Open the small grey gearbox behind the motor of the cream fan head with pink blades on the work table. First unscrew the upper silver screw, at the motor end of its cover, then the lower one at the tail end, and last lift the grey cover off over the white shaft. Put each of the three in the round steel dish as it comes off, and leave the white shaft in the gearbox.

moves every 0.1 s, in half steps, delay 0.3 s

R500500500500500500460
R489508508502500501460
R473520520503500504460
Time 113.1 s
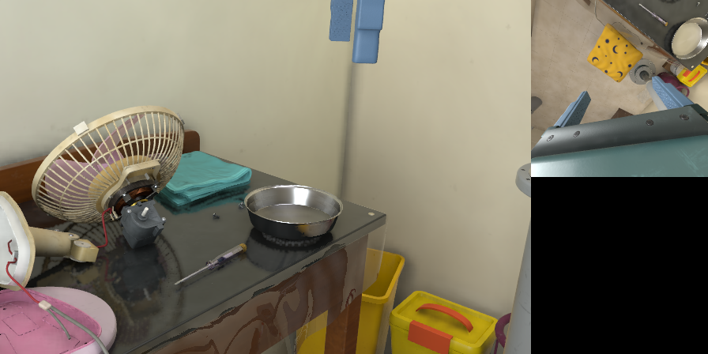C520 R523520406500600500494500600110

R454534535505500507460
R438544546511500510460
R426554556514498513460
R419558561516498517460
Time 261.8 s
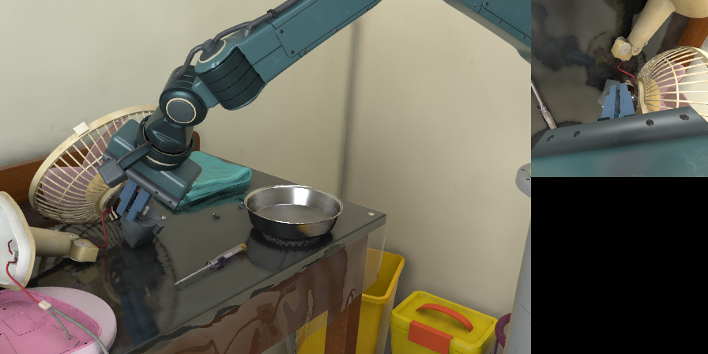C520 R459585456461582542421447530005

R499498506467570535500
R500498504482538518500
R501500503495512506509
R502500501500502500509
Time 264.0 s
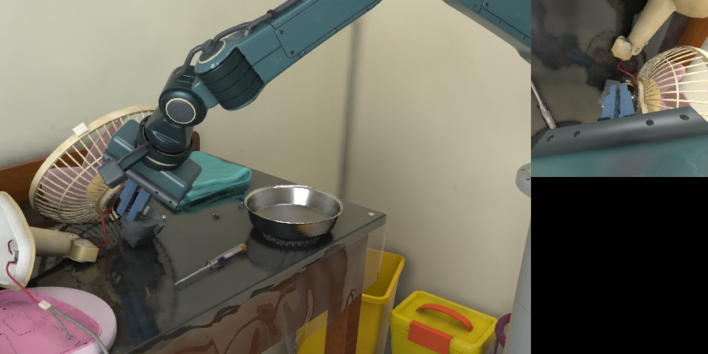C520 R460586456461582542416450519005

hold
R499500502492516507500
R496498503477546524509
R496496503466572537509
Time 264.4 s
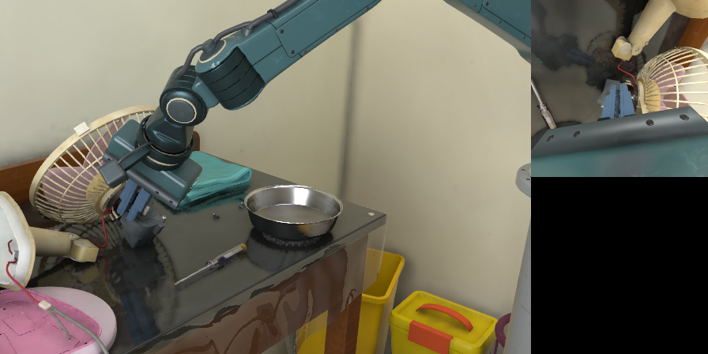C520 R460586456461582541416450519005

R497496505462582542509
R497496505462582542509
R498498504473558529500
R499498502487526514500
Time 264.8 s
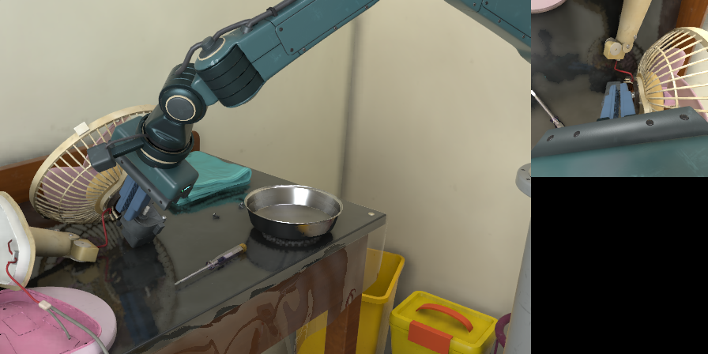C520 R459585456461582542446443562006

hold
hold
R502500501500500500490
R502500501504496497500
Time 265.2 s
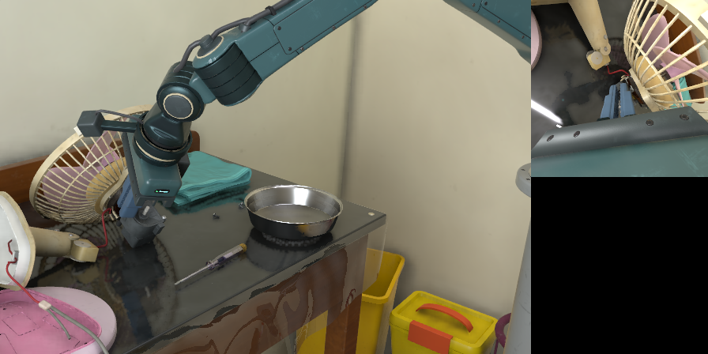C520 R459585457460582541472447580006

R501502498517468484500
R500502496531438468500
R501502494537420460500
R503504495538418458500
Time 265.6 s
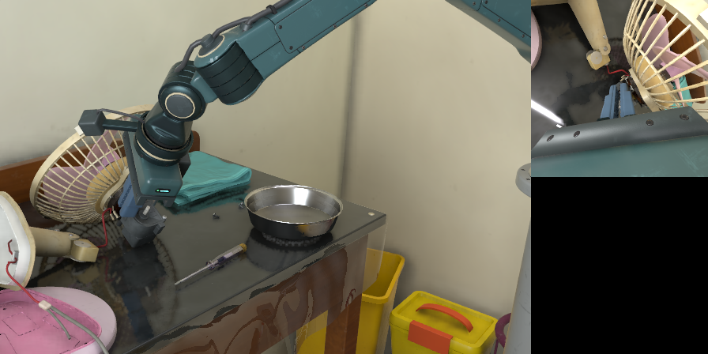C520 R459585457461582542463444574006

R502502496529436467500
R501502498514468485500
hold
hold
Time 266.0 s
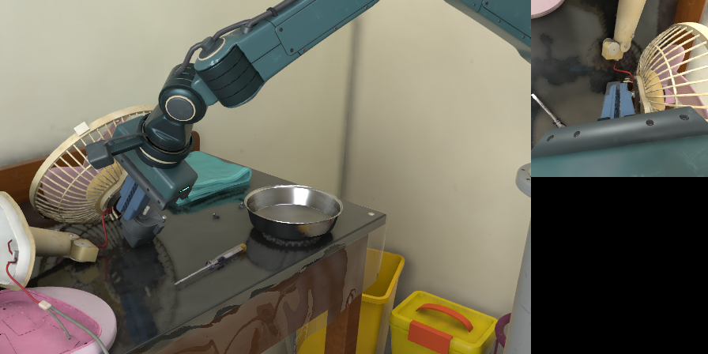C520 R460585456461582542422446532005

hold
R500500500500500500509
R500500500499506502500
R497498501485534517500
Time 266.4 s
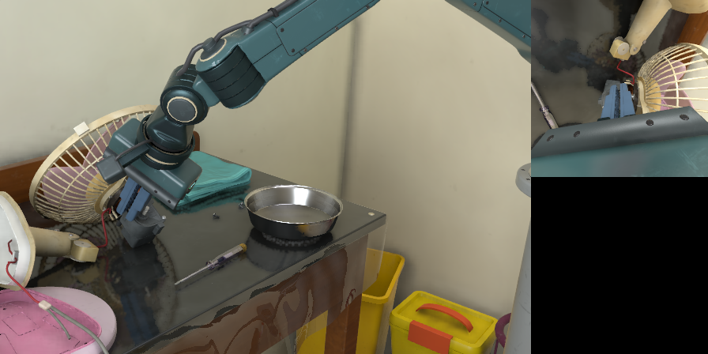C520 R460585456460582541418448524005

R496498503469564532500
R496496503461578539500
R497496505460582541509
R500498504471562533509
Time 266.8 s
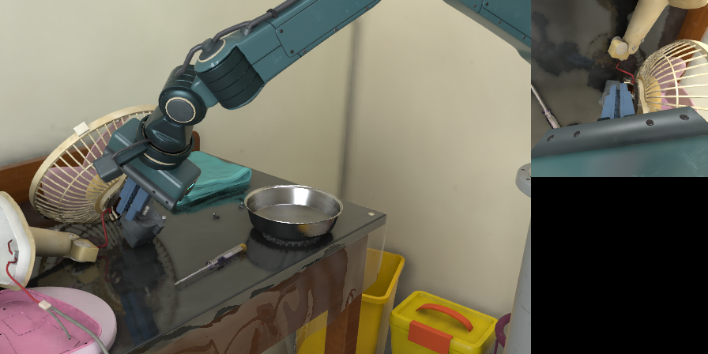C520 R459585456461582542427444540005

R501500503486530515509
hold
hold
R500500500500500500490
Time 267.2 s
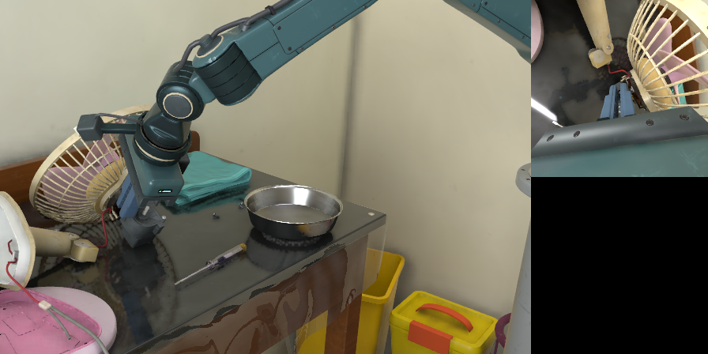C520 R459585457460582541471446579006

R500500500504496497500
R501502498517466484500
R502502496531436468500
R502504496537420460500
R503504495541418457500
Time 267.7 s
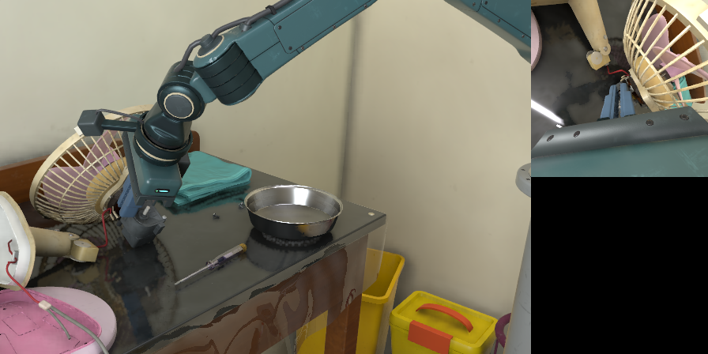C520 R459585457461582542468445577006

R502502496531436468500
R501502498514470485500
R500500500503492495500
hold
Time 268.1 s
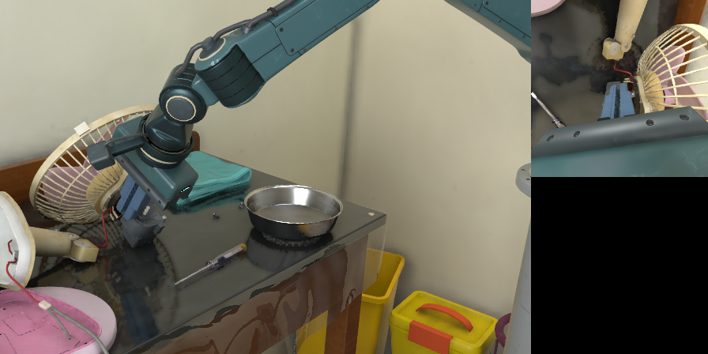C520 R460585456460582542421446530005

hold
R500500500500500500509
R500500500496506503500
R497498501482534518500
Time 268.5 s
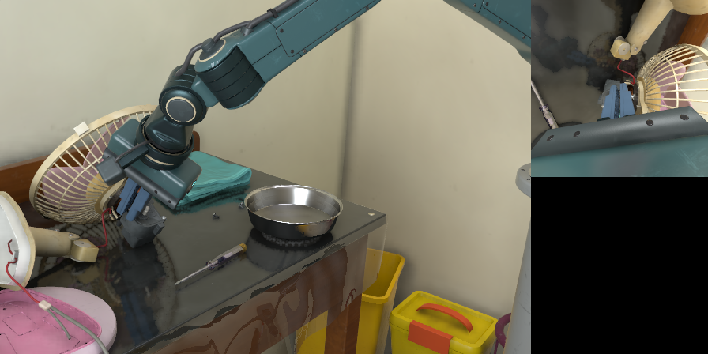C520 R460585456461582542417449522005

R496498503468564534509
R497496505462580542509
R499496506459584543509
R500498504469564532509
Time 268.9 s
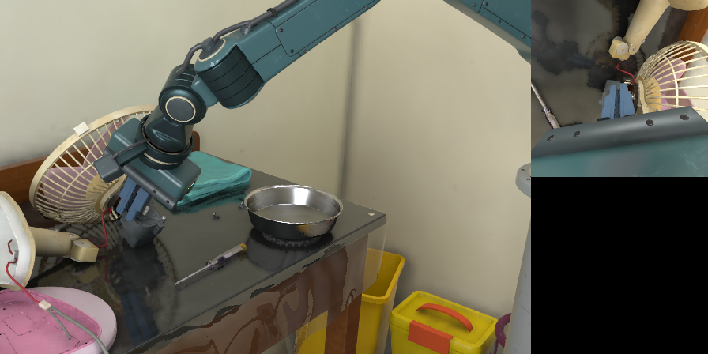C520 R459585456461582541426445539006

R499500502486532515500
hold
hold
R501500503500500500490
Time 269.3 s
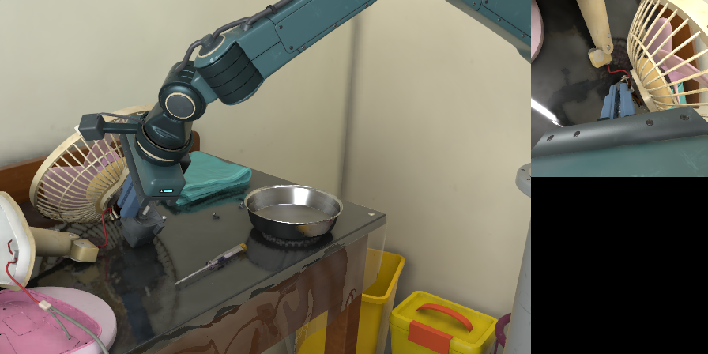C520 R459585457460582541471446579006

hold
R502500501504494497500
R501502498518466482500
R500502496532436466500
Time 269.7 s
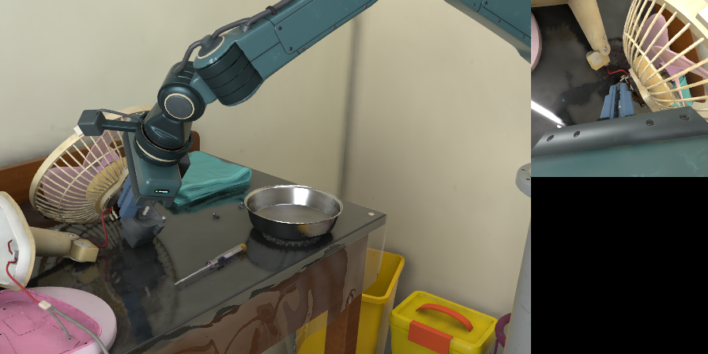C520 R459585457460582541472446580006

R501504494538418458500
R503504495538418458500
R502502496527444471500
R499500497512474488500
